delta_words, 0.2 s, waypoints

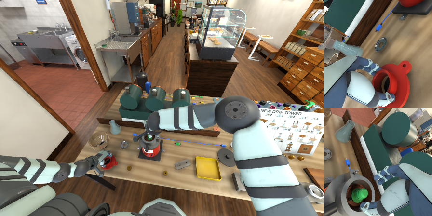R -75 540 345, 0 100 0, -34 0 94, 50, tips 13 8 104, 20 70 105, 5 71 105, -9 33 55. L -344 724 253, -1 100 0, -18 0 -98, 44, tips 12 -10 105, 20 -67 105, 5 -67 105, -8 -36 47. Base. Head 10 45. Camera 1564, 0 71 71, 100 0 0

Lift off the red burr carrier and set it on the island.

R down 4 away 1 close 5t500505500i500496500m500497500r500500500 L down 2 tipaway 0 close 15t501484498i499507499m500507499r500500500 B500500500
